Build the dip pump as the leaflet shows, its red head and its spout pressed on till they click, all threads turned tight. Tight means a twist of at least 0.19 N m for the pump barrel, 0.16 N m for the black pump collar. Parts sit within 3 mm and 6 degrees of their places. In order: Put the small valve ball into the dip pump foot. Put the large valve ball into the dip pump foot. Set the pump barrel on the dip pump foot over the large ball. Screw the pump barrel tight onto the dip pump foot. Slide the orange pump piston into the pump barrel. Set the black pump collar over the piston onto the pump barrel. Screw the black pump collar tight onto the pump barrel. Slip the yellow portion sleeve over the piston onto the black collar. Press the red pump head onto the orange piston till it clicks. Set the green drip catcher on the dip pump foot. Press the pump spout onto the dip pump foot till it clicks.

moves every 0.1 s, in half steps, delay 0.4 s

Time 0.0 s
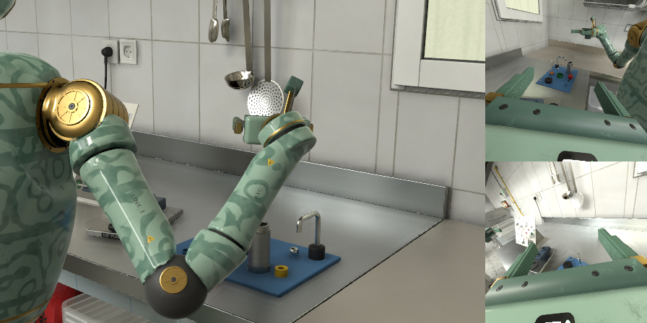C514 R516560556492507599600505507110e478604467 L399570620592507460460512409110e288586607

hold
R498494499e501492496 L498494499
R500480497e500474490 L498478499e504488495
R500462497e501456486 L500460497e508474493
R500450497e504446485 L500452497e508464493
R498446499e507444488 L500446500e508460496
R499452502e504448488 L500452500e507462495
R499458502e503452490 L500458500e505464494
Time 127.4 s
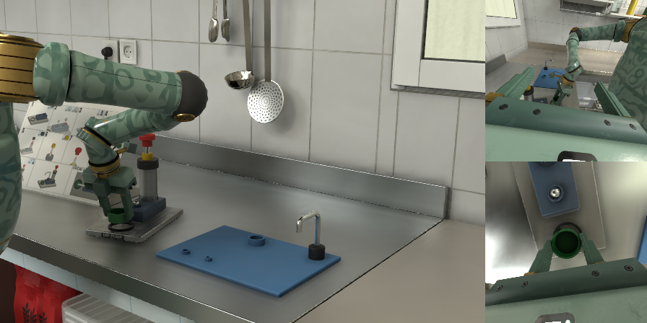C514 R435628617514593533592499462049e475547554 L384553645578507437437512423110e278567650

hold
hold
hold
R500498500500500500511
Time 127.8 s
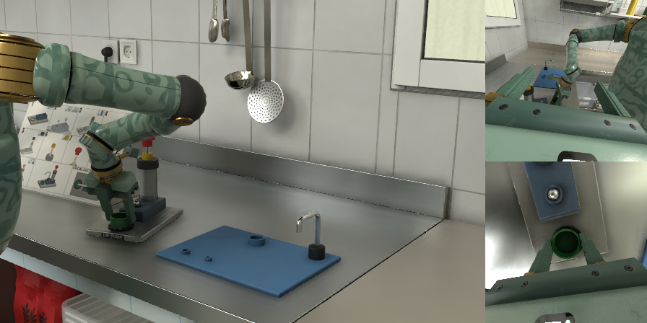C514 R436632618514593533592499462049e474550555 L384553645578507437437512423110e278567650

hold
hold
R499500497
R499494497
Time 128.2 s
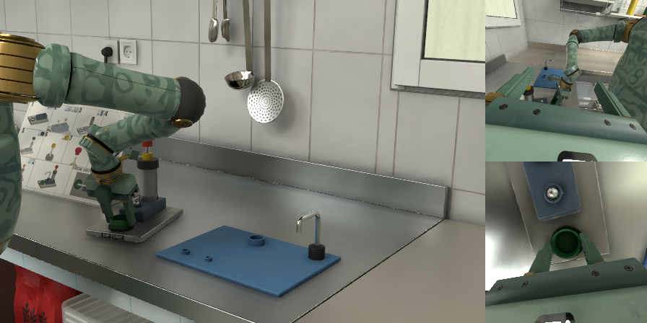C514 R436632618514593533592499462050e474550555 L384553645578507437437512423110e278567650

R501482498
R511466496500502500500
R524452489500504500500
R548452479502506501500
R577460468503506499500
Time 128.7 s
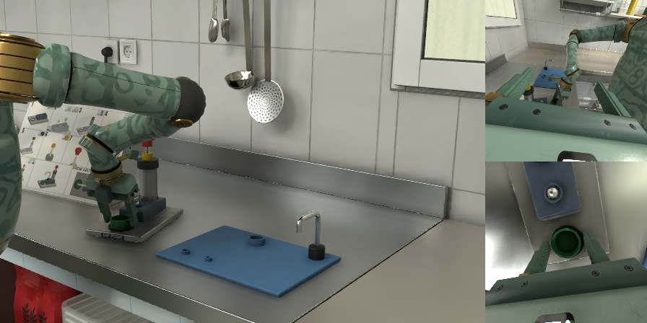C514 R435632618514593533592499462060e474550555 L384553645578507437437512423110e278567650

R593468461500506500500
R593474460500508500500e528468420
R595478460501508498500
R598478459501508498500
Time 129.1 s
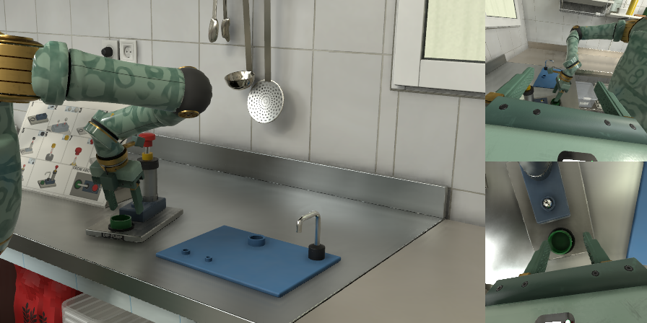C514 R441623615515593533591500459060e479544549 L384553645578507437437512423110e278567650

R601478458500508500500
R601478458500508500500
R599478457500508500500
R601476458501508498500
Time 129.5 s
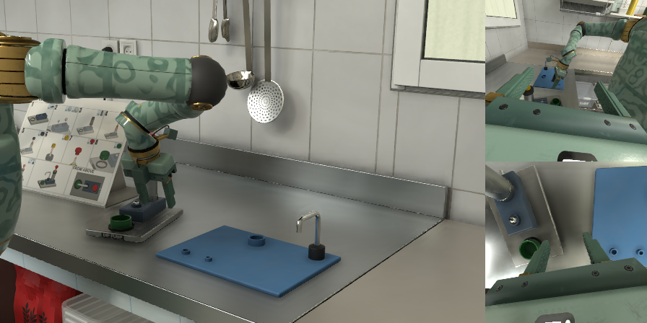C514 R461617607517593533589500454060e485538531 L384553645578507437437512423110e278567650

R601476458501508498500e496482444
R601478458500508500500
R601478458500508500500
R599478457501508498500
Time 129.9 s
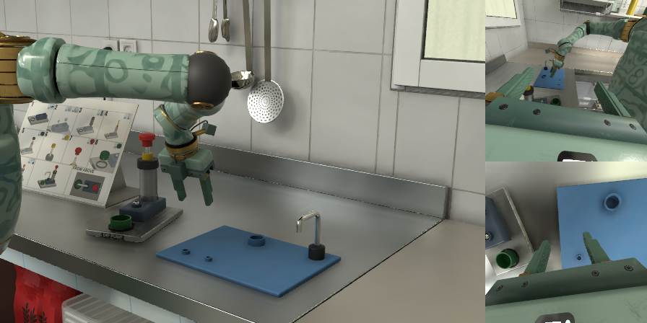C514 R483612597519593532586500449060e486535514 L384553645578507437437512423110e278567650

R601478458501508498500
R601478458501508498500
R600482460501508498500
R595492460500508500500
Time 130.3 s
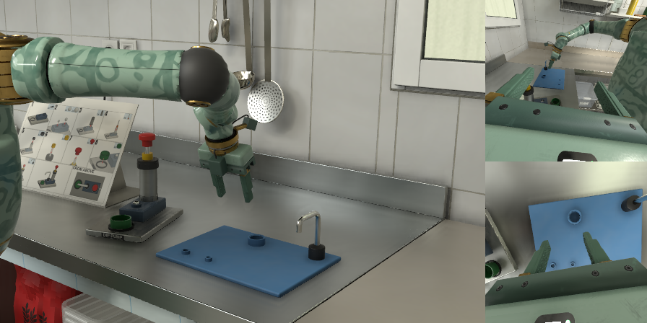C514 R508607587521593531583500444060e485532502 L384553645578507437437512423110e278567650

R585504465500506500500
R569516471501504498500
R547522481
R524522491501502498500
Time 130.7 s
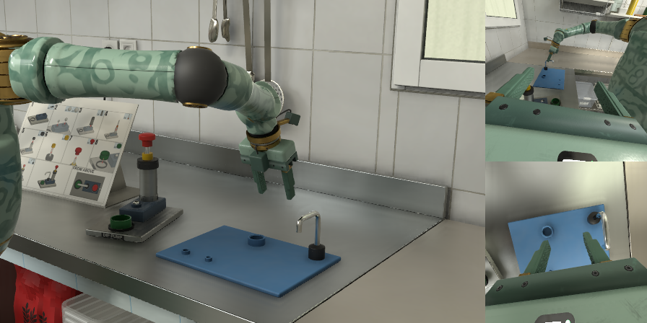C514 R527603578523592531580500439060e484532499 L384553645578507437437512423110e278567650

R509516495
hold
hold
hold
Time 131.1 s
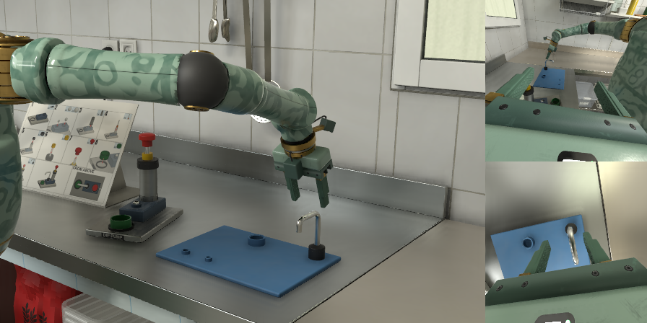C514 R543606572524592530578500437060e485534502 L384553645578507437437512423110e278567650

R502514505500502500472e503496514
R507530509500504500500e504502526
R513544516e504518537
R514554517
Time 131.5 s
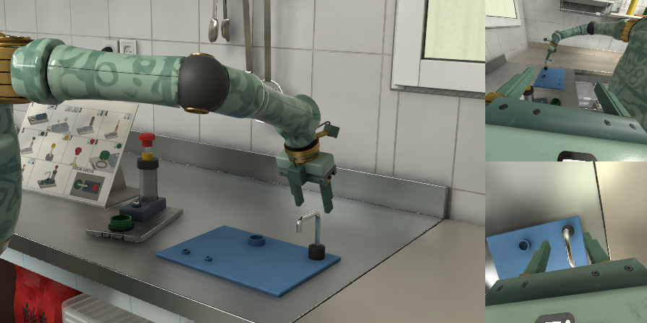C514 R544608571525592530577500436060e485535503 L384553645578507437437512423110e278567650

R512544514
R505528509500500500500
R501512503
R500502500
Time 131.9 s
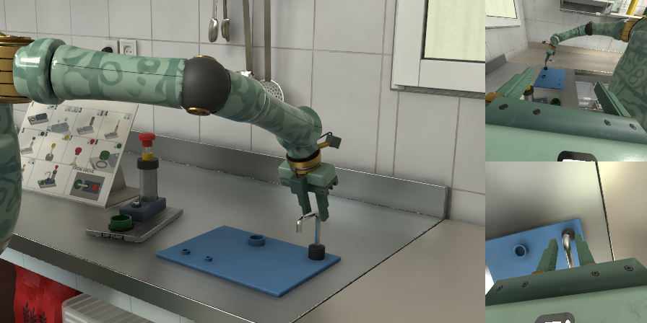C514 R546615574525592530576500435032e486536508 L384553645578507437437512423110e278567650

hold
hold
R500498500500500500468
hold
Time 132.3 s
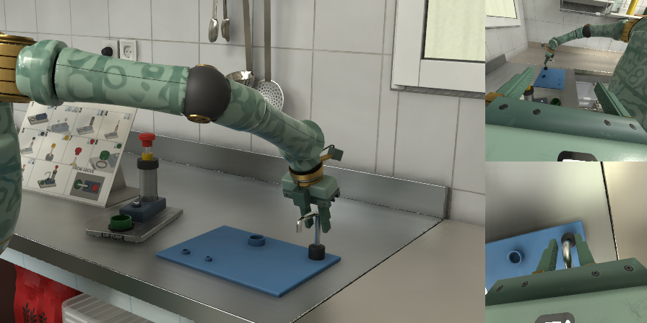C514 R547621575525592530576500435032e486541514 L384553645578507437437512423110e278567650

hold
hold
R500486500
R500466500
R489448504500498500500
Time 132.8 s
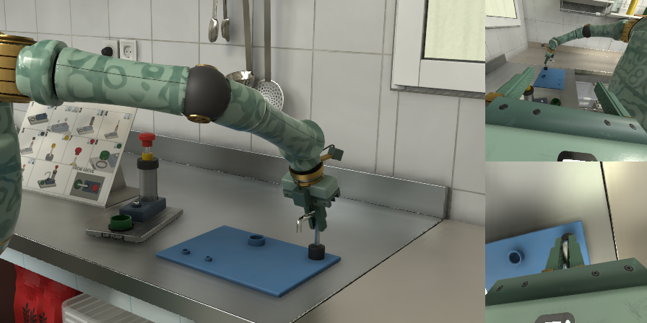C514 R547620575525592530576500435011e486541514 L384553645578507437437512423110e278567650

R473438512500494500500
R451442523500494500500
R427458534500492500500
R412472543500492500500
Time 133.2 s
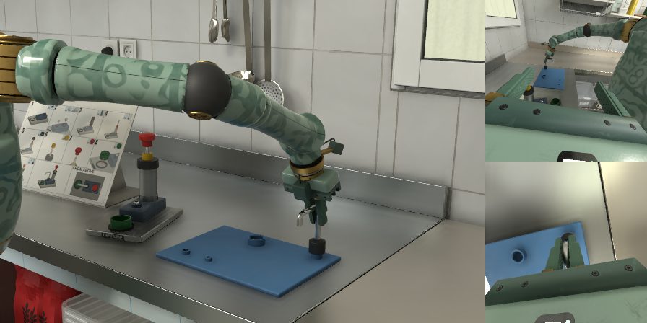C514 R547614576525592530576500436011e486537511 L384553645578507437437512423110e278567650

R406482547500492500500
R404488546500492500500
R402494547500492500500
R401496549500490500500e503490523
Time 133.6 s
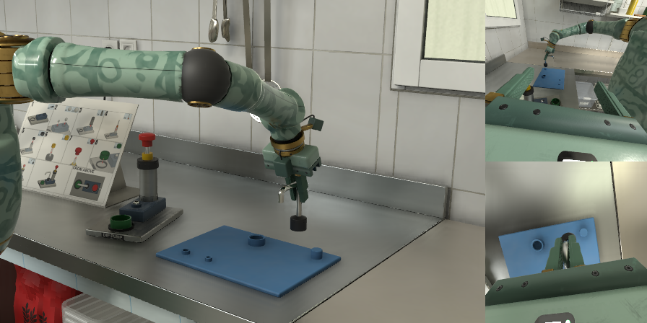C514 R535605582524592531580500439011e486533507 L384553645578507437437512423110e278567650

R403496548499490502500
R403496548499492502500
R401496549500492500500
R402496547500492500500
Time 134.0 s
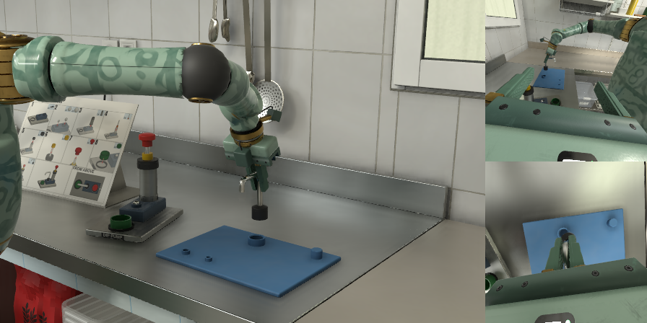C514 R514603593523592532583499444011e486531507 L384553645578507437437512423110e278567650

R403496548502492501500
R403496548502490501500e496494559
R402496547500490500500e492492569
R401494549500492500500e488492578
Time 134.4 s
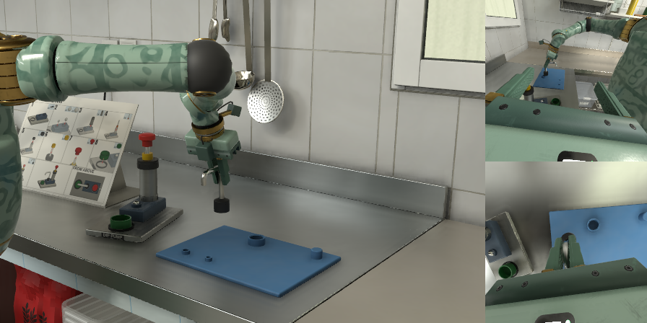C514 R493603604521592534586499450011e486530516 L384553645578507437437512423110e278567650

R399496548500492500500 Le500502500
R403498548500492500500
R407498545500492500500
R416508538500492500500
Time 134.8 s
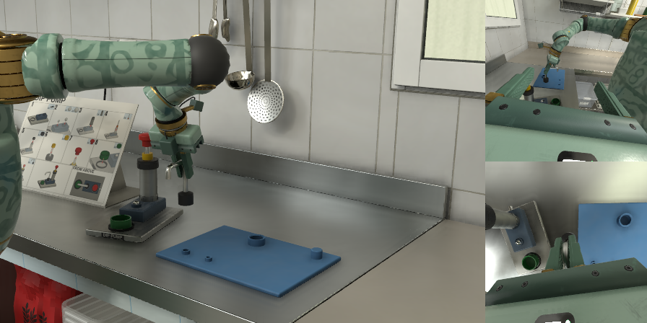C514 R469602616518592536590499456011e485529534 L384553645578507437437512423110e278568650

R431510534
R450514524502496501500
R468512514
R483506508
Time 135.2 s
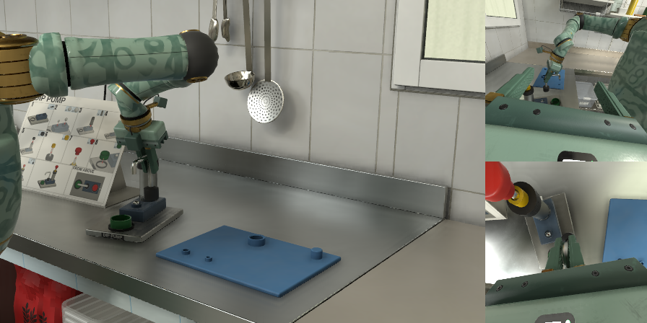C514 R451602625517592536592499461011e480528547 L384553645578507437437512423110e278567650

R495502502
hold
hold
hold
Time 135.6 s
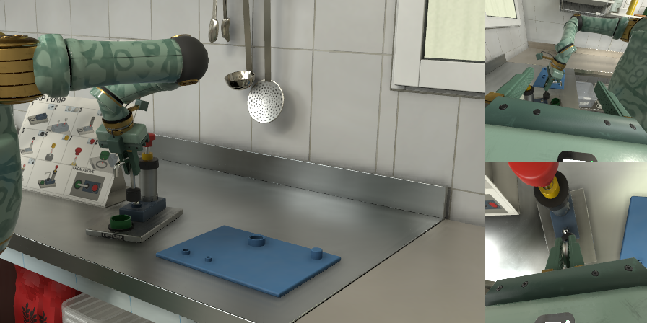C514 R441605630516592537593499463011e476531557 L384553645578507437437512423110e278567650

R500498500
R502498505
R502500510
R502500510
R502500510
R503502508
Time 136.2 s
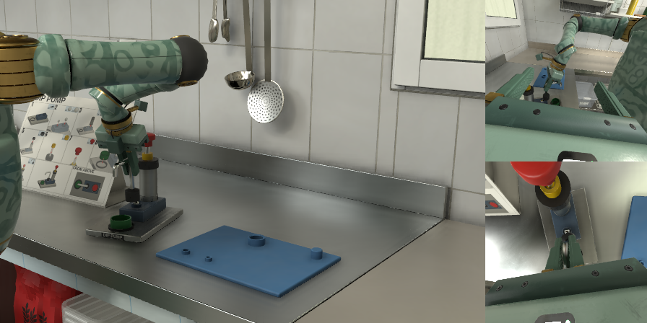C514 R441605631516592537593499463011e475531558 L384553645578507437437512423110e278567650

R503502508
R502504510
R502506510
R501506507
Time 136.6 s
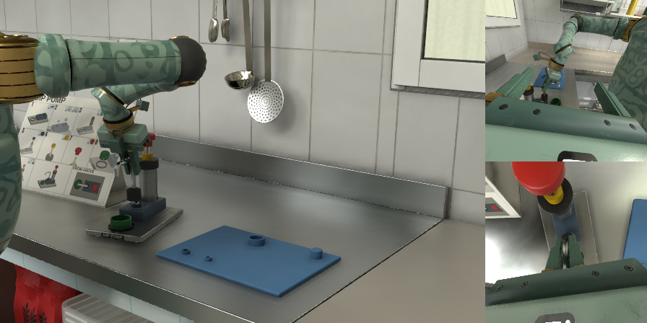C514 R442605633515592537593499463011e475531559 L384553645578507437437512423110e278567650

R501508503
R500510500
R500510500
R500508500
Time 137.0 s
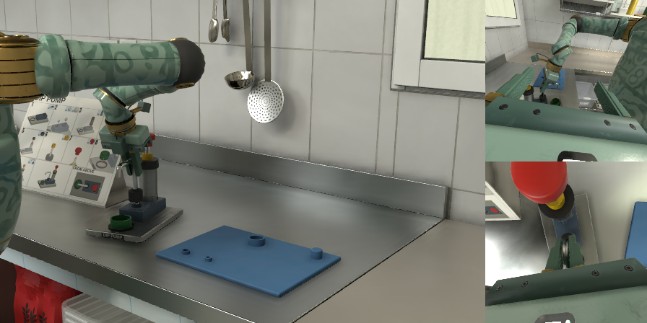C514 R442607635516592537593499463011e474532560 L384553645578507437437512423110e278567650

R499510497
R499510497
R500510500
R500510500
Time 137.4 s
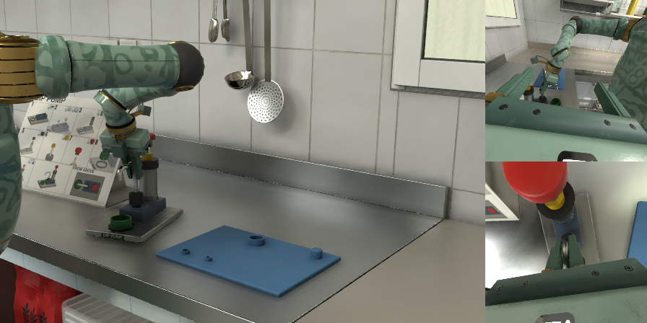C514 R442609635516592537593499463011e473534560 L384553645578507437437512423110e278567650

R500514500
R502518501
R502522501499500502500
R498526499
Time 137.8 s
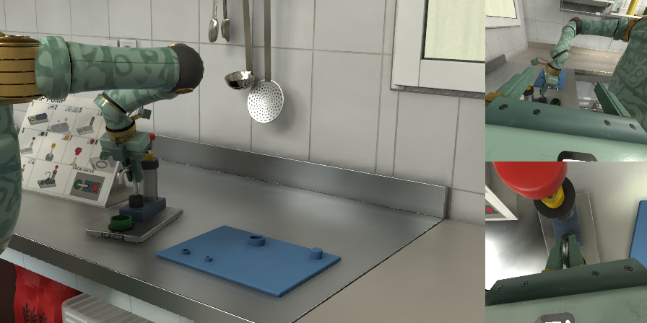C514 R442611635516591537593499463011e473535561 L384553645578507437437512423110e278567650

R498532499
R499500502500500500500
R498496499497502501500
hold
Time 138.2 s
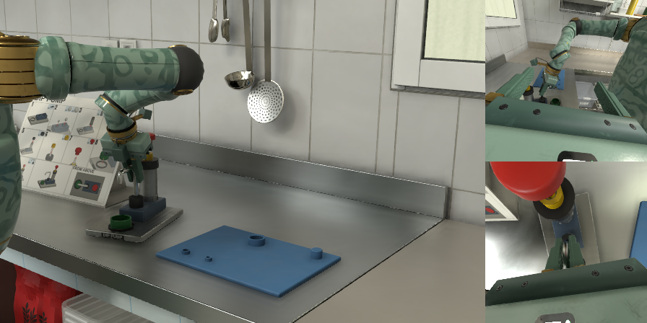C514 R443611636515591538593500463012e473536560 L384553645578507437437512423110e278567650

hold
hold
hold
R500498500500500500500
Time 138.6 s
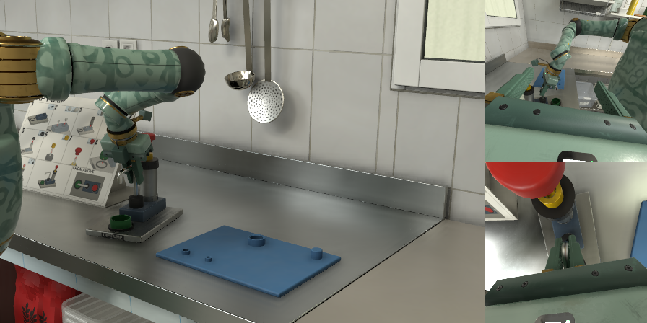C514 R443612636515591538593500463012e474536560 L384553646578507437437511423110e278567650

hold
hold
hold
hold
hold
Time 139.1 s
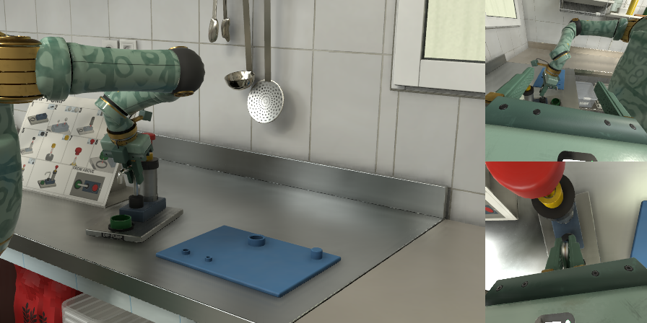C514 R443612636515591538593500463012e474536560 L384553645578507437437512423110e278567650

hold
hold
R500500500500500500540
R500500500500500500540
R500500500500500500540
R499500497500500500526
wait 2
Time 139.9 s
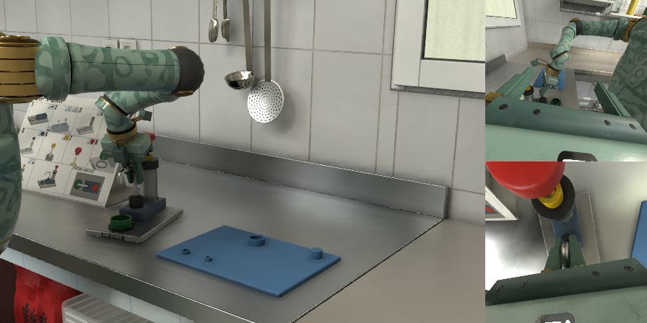C514 R443612636515591538593500464029e474536560 L384553645578507437437512423110e278567650

hold
R499490497
R495478491498502499500
R492456483
R491436476
